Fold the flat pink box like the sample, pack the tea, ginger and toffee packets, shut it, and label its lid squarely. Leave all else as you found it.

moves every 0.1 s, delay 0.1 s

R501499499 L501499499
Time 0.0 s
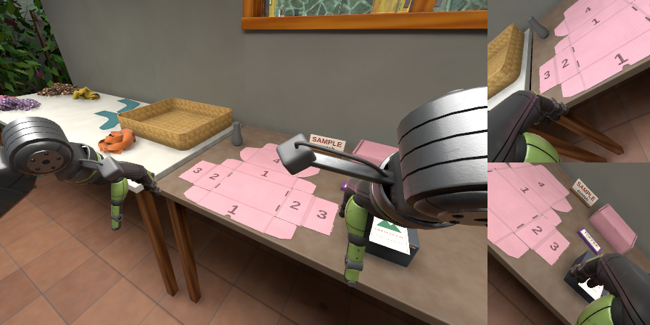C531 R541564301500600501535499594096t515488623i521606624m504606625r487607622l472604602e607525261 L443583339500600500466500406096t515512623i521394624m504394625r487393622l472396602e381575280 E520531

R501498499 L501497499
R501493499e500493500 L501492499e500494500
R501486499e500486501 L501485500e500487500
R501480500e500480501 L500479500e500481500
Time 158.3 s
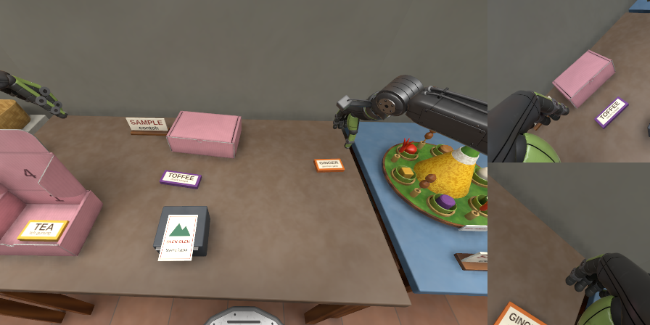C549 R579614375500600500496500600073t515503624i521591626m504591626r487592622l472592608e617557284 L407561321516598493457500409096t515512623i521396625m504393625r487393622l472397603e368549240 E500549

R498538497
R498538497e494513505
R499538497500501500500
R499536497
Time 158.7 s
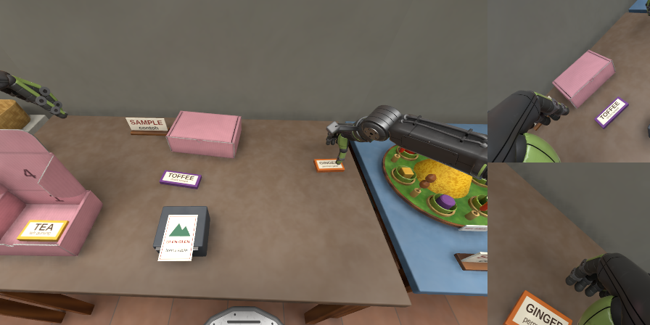C549 R578631374500600500497500600073t515503624i521591626m504591626r487592622l472592608e615563285 L407561321516598493457500409096t515512623i521396625m504393625r487393622l472397603e368549240 E500549

R499530497
R500520499
R501509499
Rl500501500
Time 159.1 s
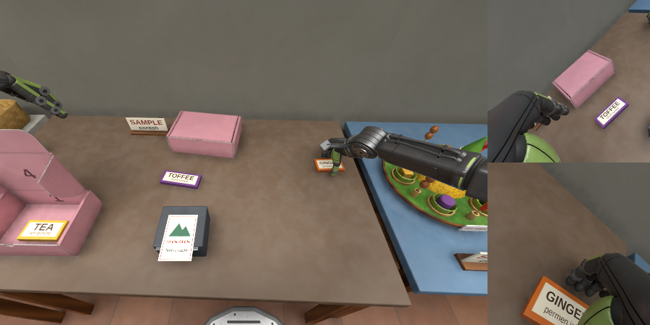C549 R577643374500600500498500600073t515503624i521591626m504590625r487592622l472592608e613568286 L407561321516598493457500409096t515512623i521396625m504393625r487393622l472397603e368549240 E500549

hold
hold
hold
Rt500505500i500497500m500495500r500495500l500492501
hold
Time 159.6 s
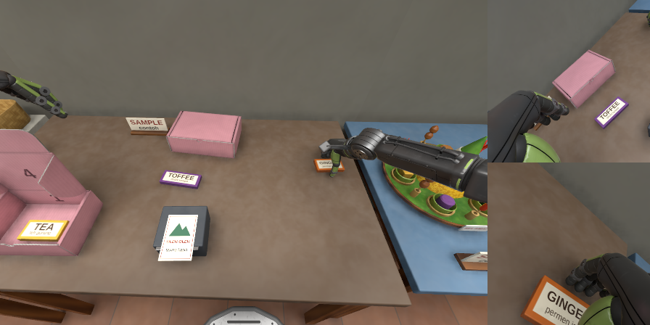C549 R577643374500600501498499600073t515503624i521591626m504590625r487592622l472593608e613568286 L407561321516598493457500409096t515512623i521396625m504393625r487393622l472397603e368549241 E500549

Rt500505500i500496500r500495500l500493501
R501501498t500505500i500497500m500495500r500495500l500494500
Rt500505500i500496500m500495500r500495500l500494500
Rt500505500i500496500m500495500r500495500l500495500
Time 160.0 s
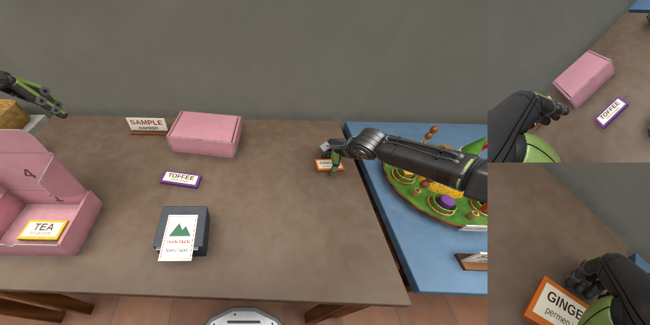C549 R577643374500600501498499600062t515510624i521587626m504586625r487584622l473582609e613568286 L407561321516598493457500409096t515512623i521396625m504393625r487393622l472397603e368549241 E500549

Rt500504500i500496500m500495500r500495500l500495500
Rt500504500i500496500m500495500r500495500l500495500
Rt500504500i500496500m500495500r500495500l500495500
Rt500499500i500496500m500495500r500495500l500495500
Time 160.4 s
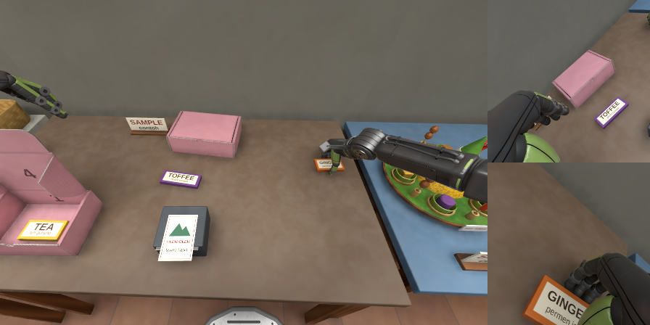C549 R577643374500600501498499600053t515514624i521584626m504580625r487578622l473574609e613568286 L407561321516598493457500409096t515512623i521396625m504393625r487393622l472397603e368549241 E500549

Ri500496500m500495500r501500500l500495500
Ri500495500m500495500r500501500l500495500
Rm501500500l500495500
Ri500495500m500501500l500495500
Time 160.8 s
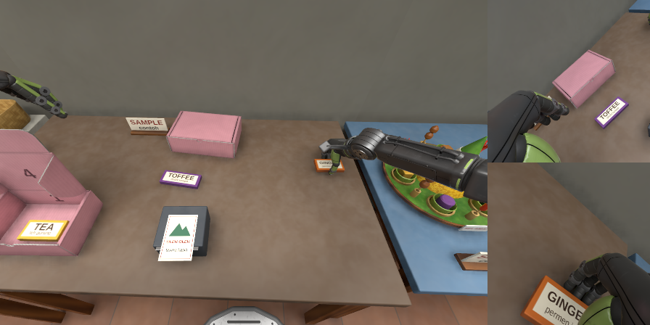C549 R577643374500600501498499600052t515512624i521581626m504577625r487578622l473569609e613568286 L407561321516598493457500409096t515512623i521396625m504393625r487393622l472397603e368549241 E500549

Ri500495500l500495500
Rl500495500
Ri500495500l500495500
Ri501495500l500495500
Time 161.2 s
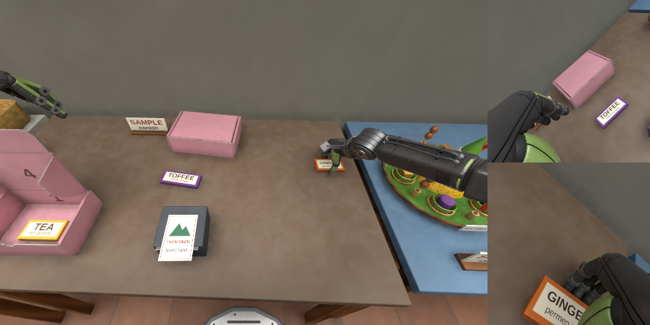C549 R577643374500600501498499600051t515512624i520579626m504578625r487578622l472563609e613568286 L407561321516598493457500409096t515512623i521396625m504393625r487393622l472397603e368549241 E500549

Ri501494500l500495500
Rl500495500
Rt500506500i500498500m500499500r500499500l500515500
Rt501511499i499496499m500498500
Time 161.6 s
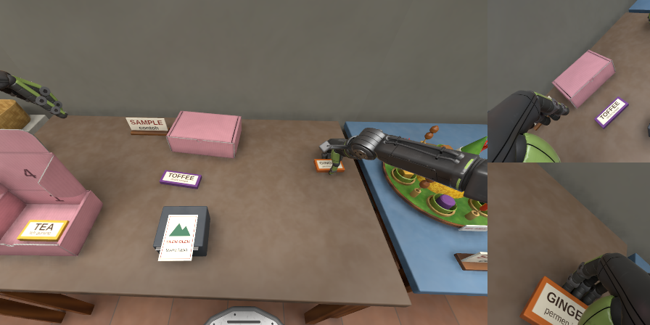C549 R577643374500600501498499600051t515512624i521577626m504578625r487578622l472557609e613568286 L407561321516598493457500409096t515512623i521396625m504393625r487393622l472397603e368549241 E500549

Rt501515499i499494499m500497500r500498499
Rt501512499
Rt501513499i500491499m500495499l500499500
Rl500499500
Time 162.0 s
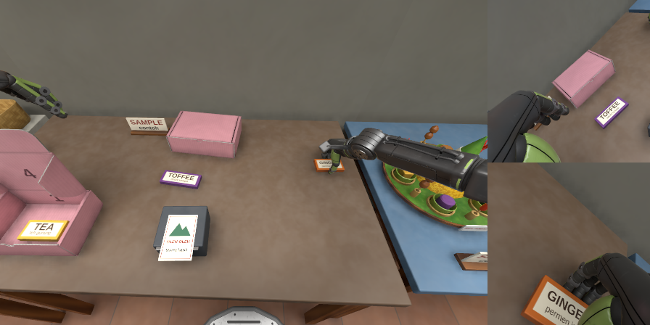C549 R577643374500600501498499600047t516515625i521577626m504577625r487577621l472572609e613568286 L407561321516598493457500409096t515512623i521396625m504393625r487393622l472397603e368549241 E500549

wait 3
R500490498
R500477497
R497461497
R495453494e508479496
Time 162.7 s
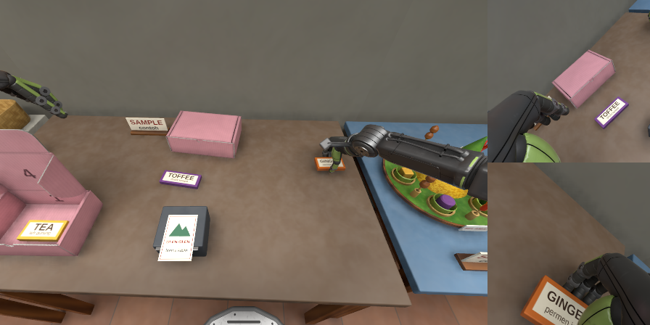C549 R577636373500600500498500600047t516515625i521577626m504577625r487577621l472572609e615564284 L407561321516598493457500410096t515512623i521396625m504393625r487393622l472397603e368549240 E500549

R493450493e507478496
R492451492e505480497
R489455491t499513498m501496499e504483497
R486463487e503484498
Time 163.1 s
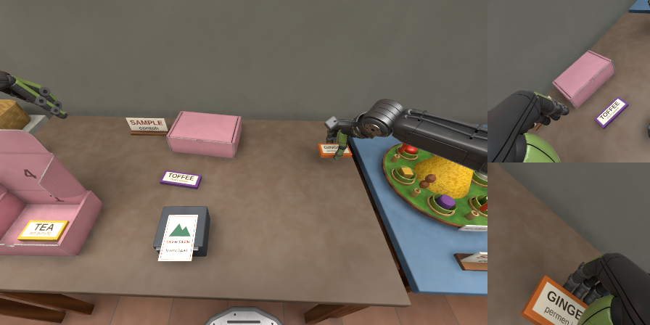C549 R573614370500600500498500600047t515515625i521577626m504577625r487577621l472572609e618556283 L407561321516598493457500409096t515512623i521396625m504393625r487393622l472397603e368549240 E500549

R478474480e501490499
R471484473500501500500e500495500
R466492469e498497503
R463497467
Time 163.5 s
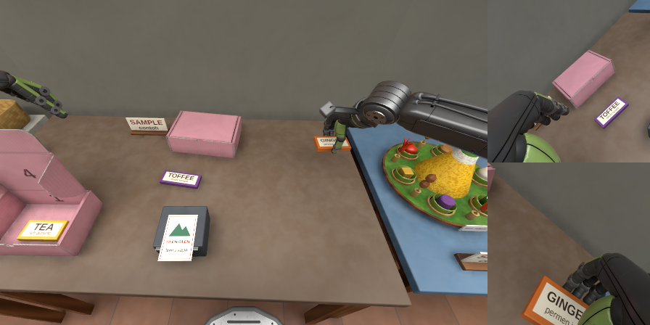C549 R563606361500600500499500600047t515515625i521576626m504577625r487577621l472572609e618552282 L407561321516598493457500409096t515512623i521396625m504393625r487393622l472397603e368549241 E500549

R461499466
R461499466
R462499466499501500500t501513498r501499501
R462499465e483498518
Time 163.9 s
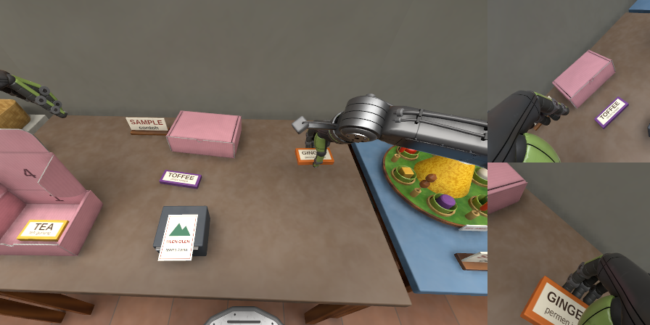C549 R546606347500600500499500600047t515515625i521576626m504577625r487577621l472572609e614553287 L407560321516598493457500409096t515512623i521396625m504393625r487393622l472397603e368549241 E500549

R462499465
R462499466500501500500
R462499466
R465499469
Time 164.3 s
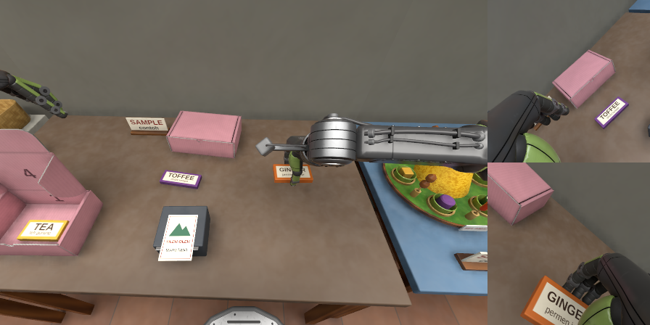C549 R528606332500600500501500600047t515515624i521576626m504577625r488577622l472572609e603553297 L407561321516598493457500409096t515512623i521396625m504393625r487393622l472397603e368549241 E500549

R479499480
Rt502513498r500498499
hold
hold
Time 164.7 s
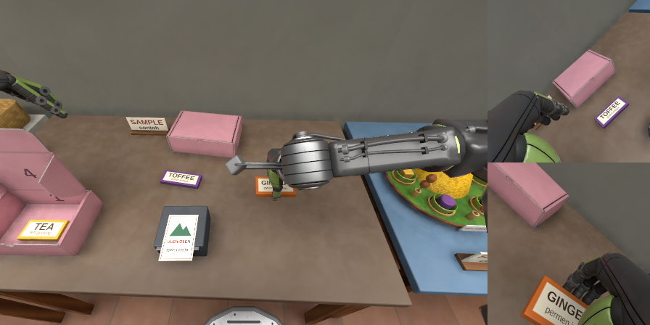C549 R521606325500600500501500600047t516514624i521576626m504577625r488577622l472572609e598554300 L407561321516598493458500409096t515512623i521396625m504393625r487393622l472397603e369549241 E500549

hold
B500501500
B498505500
B496512500
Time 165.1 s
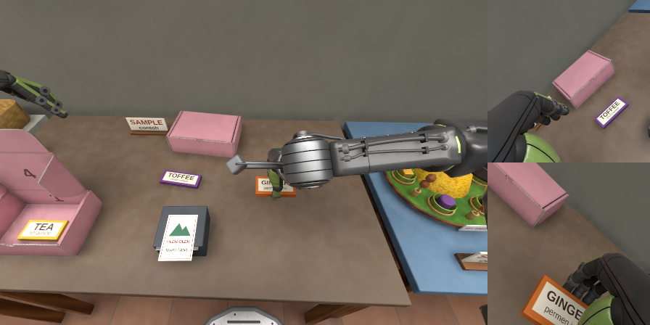C549 R521606325500600500501500600047t516514624i521576626m504577625r488576621l472572609e597554300 L407561321516598493457500410096t515512623i521396625m504393625r487393622l472397603e368549240 E500549

R499498498 B494520500
B492528499
B490534499
B488540499
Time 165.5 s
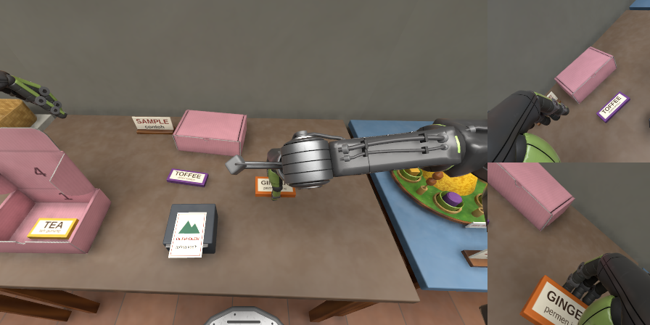C549 R520606325500600500501500600047t516514624i521576626m504577625r488576621l472572609e595554300 L407560321516598493457500409096t515512623i521396625m504393625r487393622l472397603e365549240 E500549

B487545500
B486550500
B484554499
B483557499
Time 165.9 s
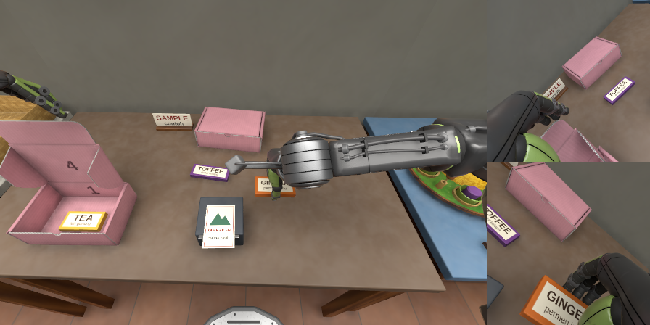C549 R520606325500600500501500600047t516514624i521576626m504577625r488576621l472572609e594554299 L407560321516598493457500409096t515512623i521396625m504393625r487393622l472397603e365549240 E500549

Rt499513498r499500500 B482559499
B482560499
B482560499
B482560499
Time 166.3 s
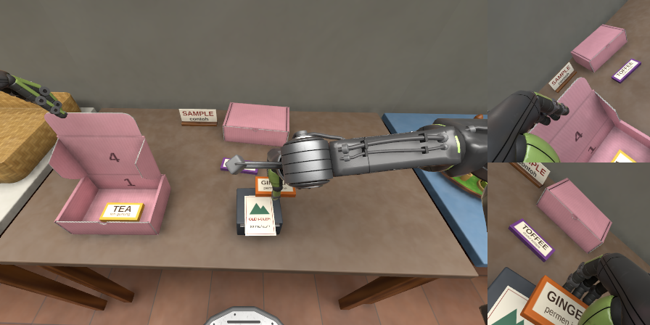C549 R520606325500600500501500600047t515514624i521576626m504577625r487577621l472572609e595554300 L407561321516598493457501409096t515512623i521396625m504393625r487393622l472397603e365549240 E500549

B483559499
B484557499
B484553499
B485549499
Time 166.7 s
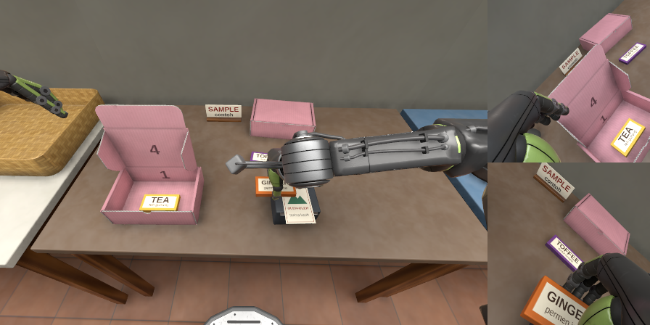C549 R521606325500600500501500600047t515514624i521576626m504577625r487577621l472572609e596554300 L407561321516598493458500409096t515512623i521396625m504393625r487393622l472397603e366549240 E500549

B487545500
B489540500
B490533499
B492526499
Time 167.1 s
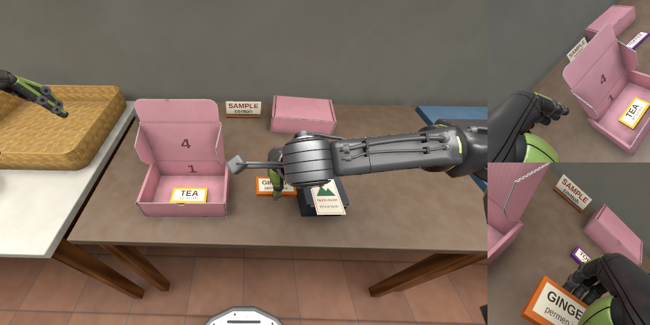C549 R521606325500600500501500600047t515514624i521576626m504577625r487577621l472572609e598554300 L408561321516598493457501410096t515512623i521396625m504393625r487393622l472397603e368549241 E500549

B494520500
B496513500
hold
hold
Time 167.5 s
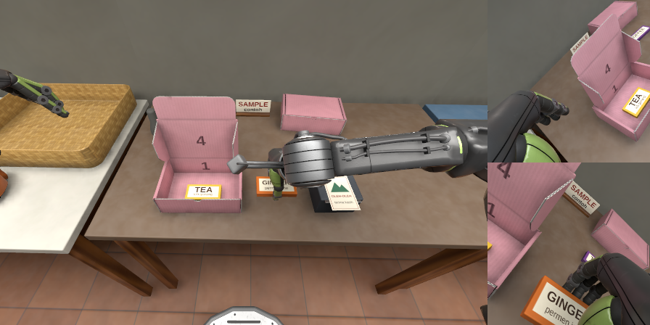C549 R521606325500600500501500600047t515514624i521576626m504577625r487577621l472572609e600554300 L408561321516598493457501410096t515512623i521396625m504393625r487393622l472397603e370549241 E500549

hold
hold
hold
Rt501513498r501499500
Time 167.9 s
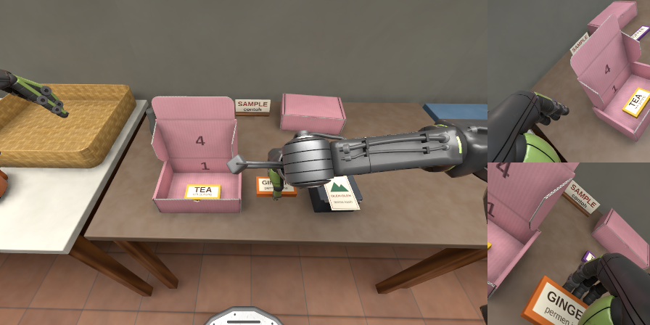C549 R520606325500600500501500600047t515514624i521576626m504577625r487577621l472572609e597554300 L407561321516598493457500410096t515512623i521396625m504393625r487393622l472397603e368549240 E500549

hold
hold
hold
hold
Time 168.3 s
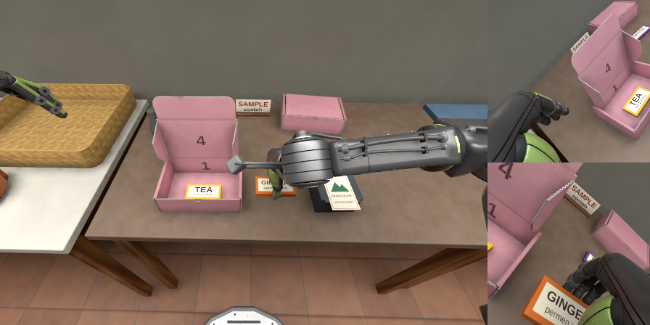C549 R521606325500600500501500600047t515515624i521576626m504577625r488577621l472572609e598554301 L407561321516598493458500409096t515512623i521396625m504393625r487393622l472397603e369549241 E500549

hold
hold
hold
hold
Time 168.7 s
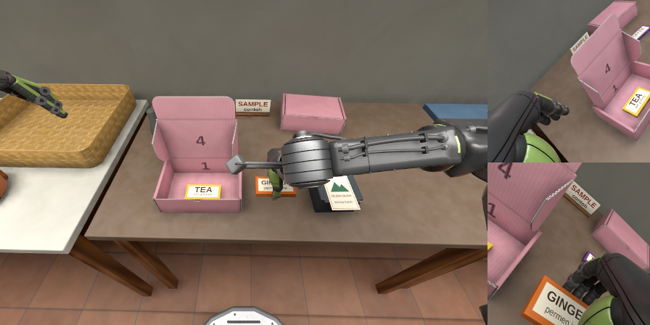C549 R521606325500600500501500600047t515515624i521576626m504577625r488577621l472572609e598554301 L407561321516598493457500410096t515512623i521396625m504393625r487393622l472397603e369549241 E500549

R481504501
R461509504
R452512505
R452511504e450508516
